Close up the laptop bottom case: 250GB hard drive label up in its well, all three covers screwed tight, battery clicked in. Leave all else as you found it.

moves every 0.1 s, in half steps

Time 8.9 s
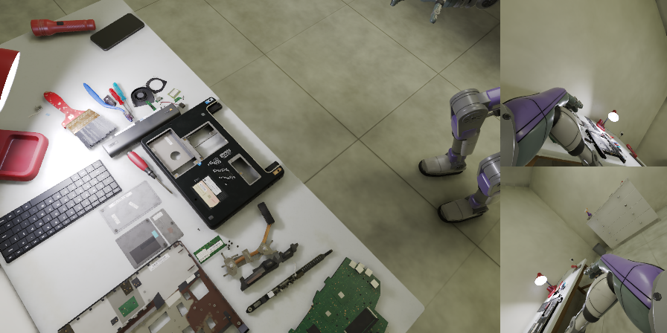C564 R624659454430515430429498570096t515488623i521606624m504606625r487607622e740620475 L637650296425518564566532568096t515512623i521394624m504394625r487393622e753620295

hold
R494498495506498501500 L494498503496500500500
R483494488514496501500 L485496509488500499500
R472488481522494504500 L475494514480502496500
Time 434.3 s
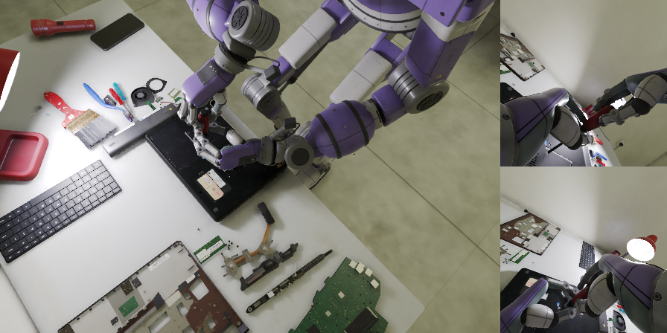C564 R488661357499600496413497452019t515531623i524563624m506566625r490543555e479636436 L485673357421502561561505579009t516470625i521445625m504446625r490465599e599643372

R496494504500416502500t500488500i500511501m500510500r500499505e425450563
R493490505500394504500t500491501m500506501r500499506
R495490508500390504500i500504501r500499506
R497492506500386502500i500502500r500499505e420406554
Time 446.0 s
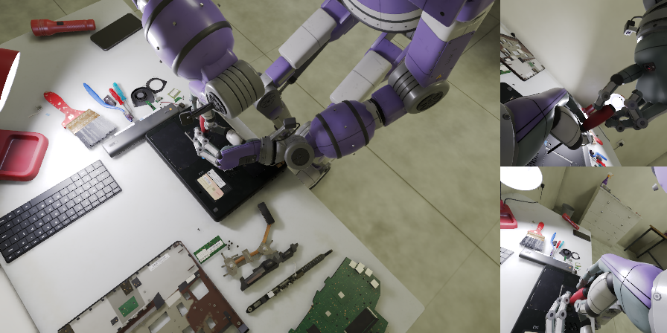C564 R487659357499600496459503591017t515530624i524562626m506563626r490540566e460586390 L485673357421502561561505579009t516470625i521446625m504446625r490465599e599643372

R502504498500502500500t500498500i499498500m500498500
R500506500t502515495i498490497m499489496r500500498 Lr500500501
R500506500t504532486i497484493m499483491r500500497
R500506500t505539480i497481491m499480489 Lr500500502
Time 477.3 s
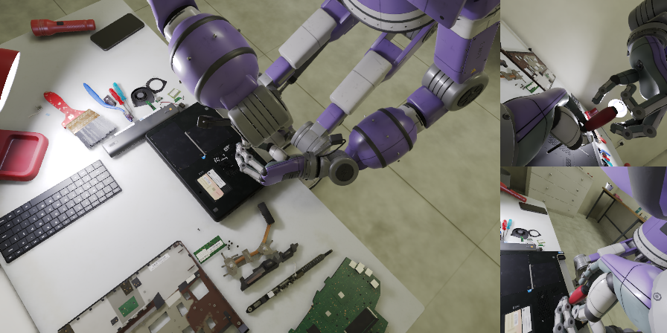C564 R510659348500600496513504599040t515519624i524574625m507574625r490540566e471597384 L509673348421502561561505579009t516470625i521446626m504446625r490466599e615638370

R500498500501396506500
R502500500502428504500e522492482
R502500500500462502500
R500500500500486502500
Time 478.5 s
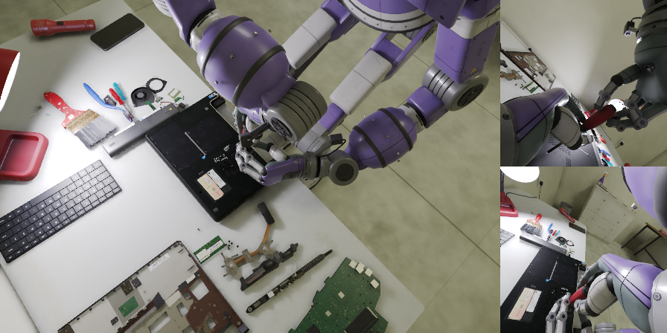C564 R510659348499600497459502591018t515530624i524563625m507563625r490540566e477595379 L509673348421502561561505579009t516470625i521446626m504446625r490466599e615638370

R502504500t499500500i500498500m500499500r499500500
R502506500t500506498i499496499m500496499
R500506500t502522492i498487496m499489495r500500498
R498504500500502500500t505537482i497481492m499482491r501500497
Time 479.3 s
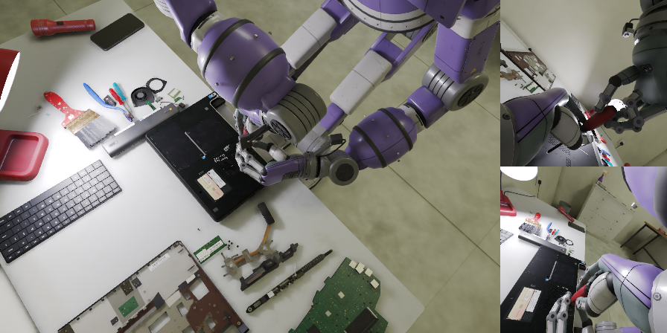C564 R511660348499600497460502592012t515534623i524560625m505562624r490540561e477596379 L509673348421502561561505579009t516470625i521446626m504446625r490466599e615638370

Rt505532485i496483493m500482492r500500497
Rt504528487i497485494m501484493
Rt504526489i498486495m501486494r500501497
Rt503524490i499487495m501487494
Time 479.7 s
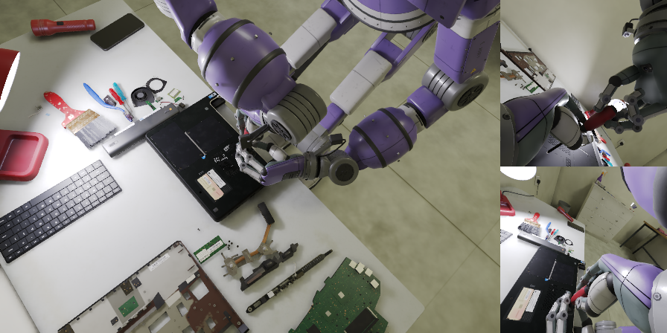C564 R511660348499600497461502592012t515534623i523561625m505562624r490541558e477596379 L509673348421502561561505579009t516470625i521446626m504446625r490466599e615638370

Rt502522491i499488496m501488495
R500504500498508498500t502521492r500501499
R498504502498546498500i498489496
R496504502498588496500t502522491r500501499
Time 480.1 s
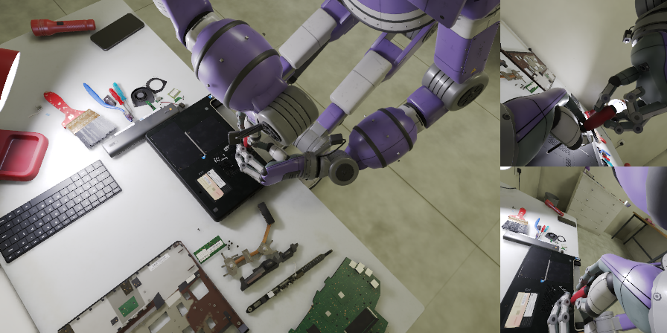C564 R511660348499600496482503598013t514533623i524560624m507562624r490542556e476598380 L509673348421502561561505579009t516470625i521446626m504446625r490466599e615638370

R496504502498608496500r500501499e470528539
R496506502501612494500t503524491e455512544
R498506502501612494500t504527489i498488496m499486494e446510555
R498504502498612496500t504528489
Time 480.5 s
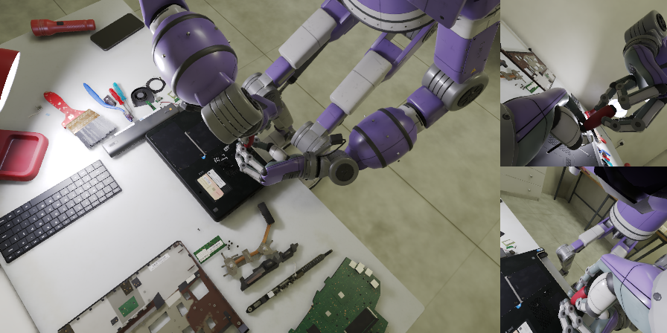C564 R511660348499600496559503580012t514533623i524559624m507562624r490543556e468601389 L509673348421502561561505579009t516470625i521446626m504446625r490466599e615638370

R498506502498614496500i497488495
R498506502499614494500t505527489
R498506502499612494500t505526490i497489496
R498506502501614494500t505525490m499487494
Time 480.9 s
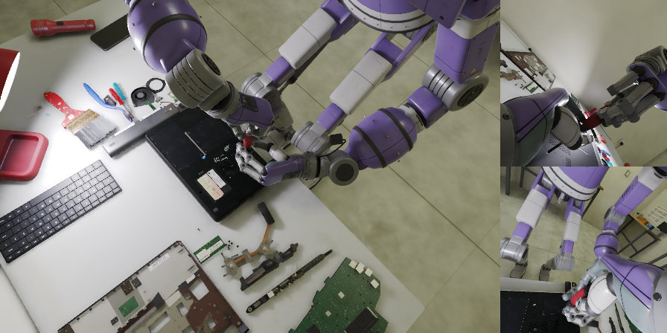C564 R510660349499600496599501511013t514533623i523559624m507562624r490543556e458608408 L509673348421502561561505579009t516470625i521446626m504446625r490466599e615638370

R498508502501612494500
R500508502498614496500
R502508502498614496500
R502508502499612494500
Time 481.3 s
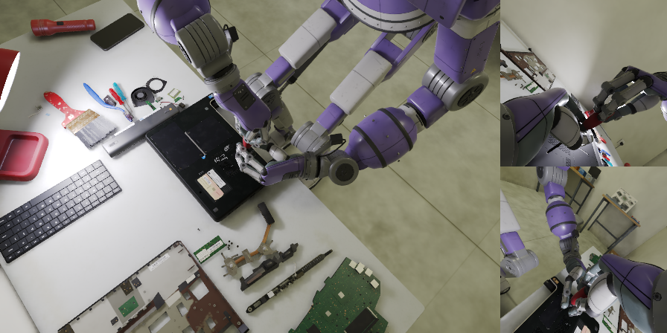C564 R511660349499600496575498434012t515533623i523559625m507562624r490543556e456614428 L509673348421502561561505579009t516470625i521446626m504446625r490466599e615638370

R502506502498612496500
R502506500498614496500
R502506498498616496500
R500506498498616496500
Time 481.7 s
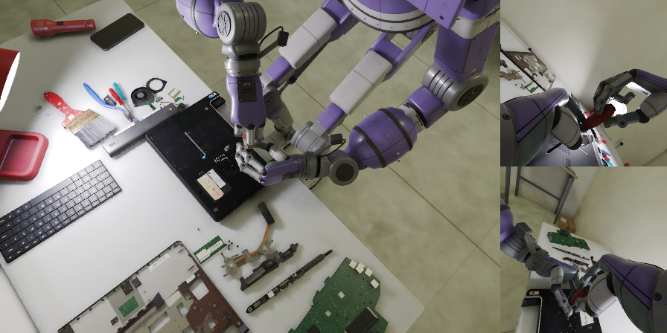C564 R511660348500600496503496400012t515533623i523559625m507561624r490543556e468628437 L509673348421502561561505579009t516470625i521446626m504446625r490466599e615638370

R500506498500616496500
R500506498500614496500
R500506498500616498500e623546454 Lr501499501
R500506500500610498500
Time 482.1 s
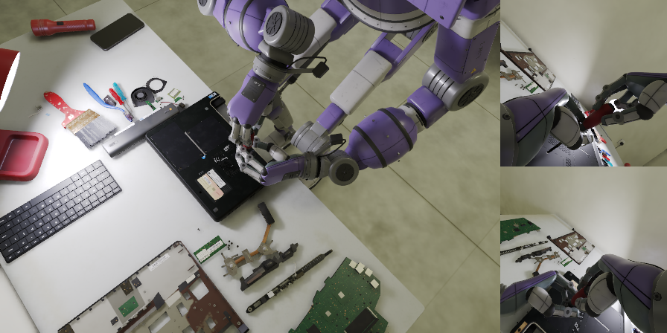C564 R511660348500600495429497430012t515533623i523559625m507561624r490543556e494642431 L509673348421502561561505579009t516470625i521446626m504446625r491465599e615638370

R500506500500568500500
hold
Lr499500500
Lr499501500
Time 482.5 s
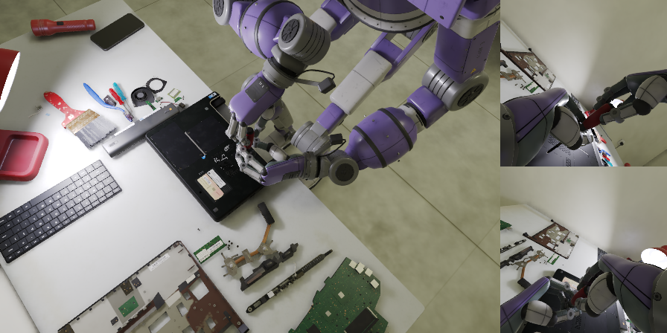C564 R511660348499600495416496445012t515533623i523559625m507561624r490543556e503643426 L509673348421502561561505579009t516470625i521446626m504446625r491465599e615638370

R500500500500500500500 Lr499501500
Lr499501500
hold
Lr500500499
Rt503521492i499491497m499490496
R500504500t501509498i499496499m500496499 Lr501499500
R500506500502500500500t500499500i500501500m501500500
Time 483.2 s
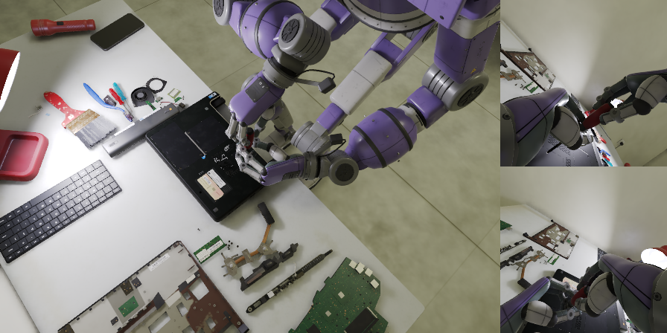C564 R511660348499600495416496446014t515532624i524560625m507562624r490543556e503643426 L509673348421502561561505579009t516470625i521446626m504446625r490466599e615638370

Rt500499500m500501500
R500506500502498500500t500499500i500502500m500502500
Rt500499500i500503500m500502500
R500500502500494500500t500496500i500505500m500504500
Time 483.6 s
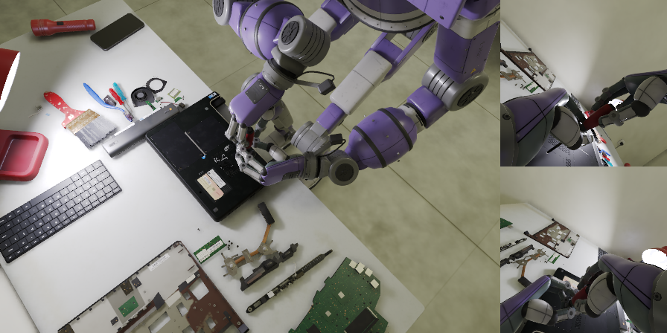C564 R511661348499600496417497445018t515530624i524562625m507564624r490543556e503643426 L509673348421502561561505579009t516470625i521446626m504446625r491465599e615638370

R498496502500464502500t500489500i500511500m500511500r500498505
R496492502500424502500i500510500r500497506e418482540
R495490506500398504500m500506500r500497507e385466549
R495488506500390504500i500503501m500501501r500499506e379452544
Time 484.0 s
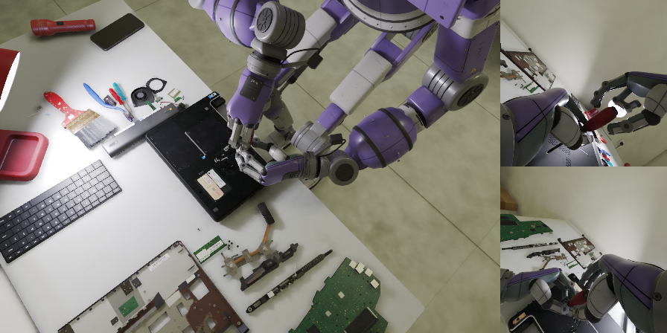C564 R511660349498600496459495409039t515520624i524573625m507574625r490540563e488640433 L509673348421502561561505579009t516470625i521446626m504446625r491465599e615638370

R498492504502388502500e382438532
R498494502502386502500e388426517
R498496502500390502500
R498498500500388502500
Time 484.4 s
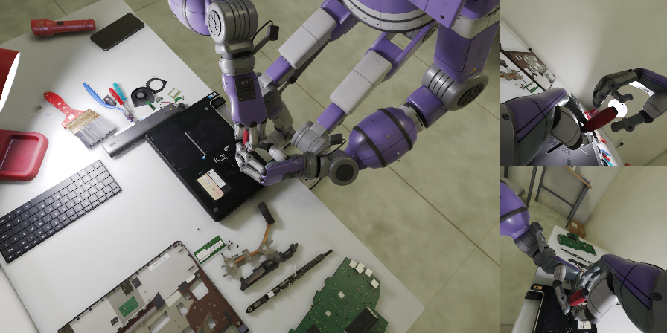C564 R510659349498600496530497405040t515519624i524574626m507574625r490540565e466626437 L509673348421502561561505579009t516470625i521446626m504446625r491465599e615637371

R498498500502388500500
R496498498502388500500
R498498496500390502500
R498498496500388502500
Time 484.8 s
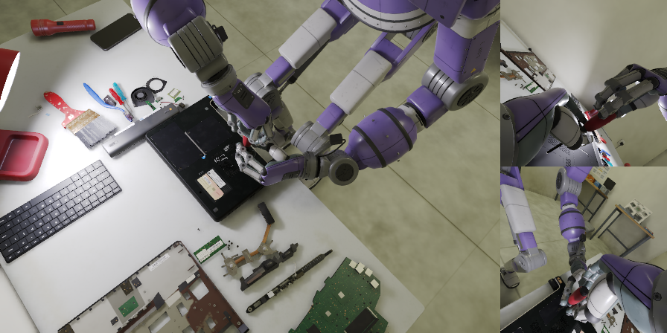C564 R510659349499600496590499456040t515519624i524574626m507574625r490540566e455612425 L509673348421502561561505579009t516470625i521446626m504446625r491465599e615637371

R500498498502390502500
R502498498502390502500
R502498498502388504500
R500500498501388506500
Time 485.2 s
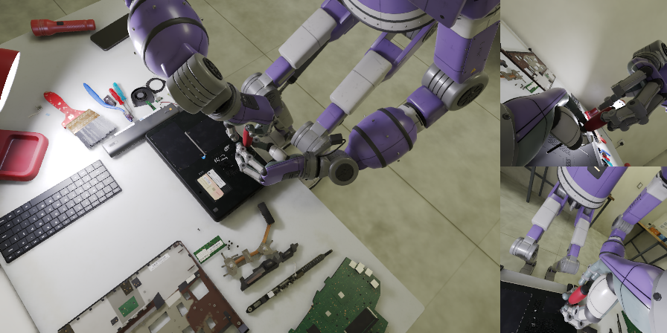C564 R510659349500600496594501535040t515519624i524574626m507574625r490540566e459607405 L509673348421502561561505579009t516470625i521446626m504446625r491465599e615637371

R500500498501386506500
R502498498501388506500e547462414
R502498500501388506500e544456422
R500498500501388506500
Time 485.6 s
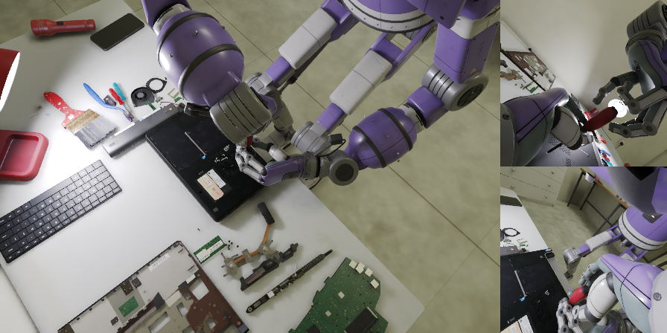C564 R510659348500600496537504593040t515519624i524574626m507574625r490540566e469599387 L509673348421502561561505579009t516470625i521446626m504446625r491465599e615638370

R500500500501390506500
R502500500501390506500
R502500500501418506500
R502498498502456504500
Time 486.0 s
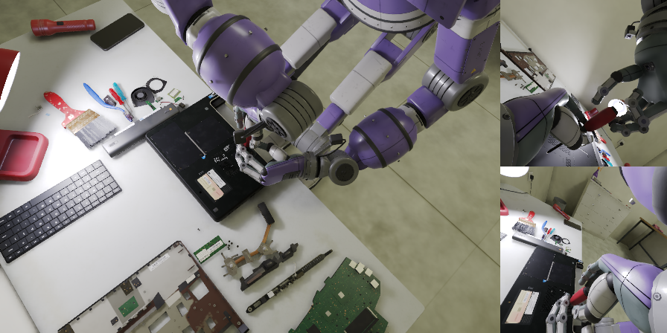C564 R510659348499600497462503593040t515519624i524574626m507574625r490540566e475595379 L509673348421502561561505579009t516470625i521446626m504446625r491465599e615638370

R500500500500482502500
R500500500500496500500
hold
hold
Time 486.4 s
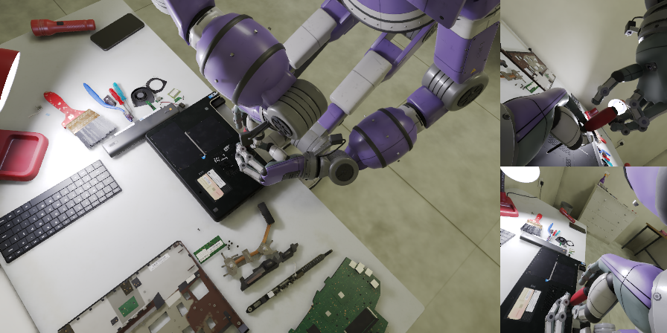C564 R510659348499600497459503591040t515519624i524574626m507574625r490540566e476594379 L509673348421502561561505579009t516470625i521446626m504446625r491465599e615638370

R504502498t500502501i500497500m499498500
R506502499t500507501i500491500m499492500
R504504498t500512501i500487500m500488500
R502504498500502500500t500512500i500493500m500489500
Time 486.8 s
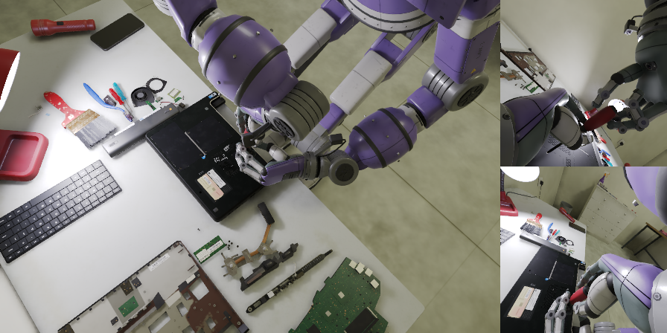C564 R511659348499600497459503591021t515528625i524564626m506565626r490540566e477594378 L509673348421502561561505579009t516470625i521446626m504446625r491465599e615638370

R502504498t500506499i500494499e504510502
R502504498t500503499i500496499m500498499e503516506
R500506500500502500500t501512496i499491498m500494497r500501499e503518506 Lr500501501
R500506500t502521492i498488496m500491495r500500497e501516506
